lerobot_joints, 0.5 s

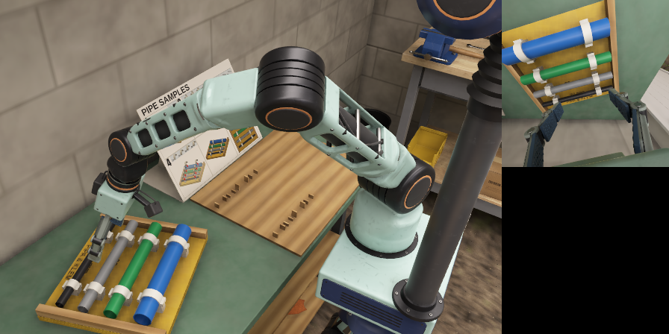R joints -65 43 -49 103 52 34 -28, 550 268 183, 33 11 -94, -30 95 0, 100. Torso joints 431. Base. Camera -70 749 943, 38 -69 -61, -87 -50 2
{"j1.pos": -65.3, "j2.pos": 42.6, "j3.pos": -49.1, "j4.pos": 103.4, "j5.pos": 51.6, "j6.pos": 34.4, "j7.pos": -28.1, "grip.pos": 72, "t1.pos": 431.0, "forward.pos": 0.0, "left.pos": 0.0, "turn_left.pos": 0.0}

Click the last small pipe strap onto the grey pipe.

{"done": true}
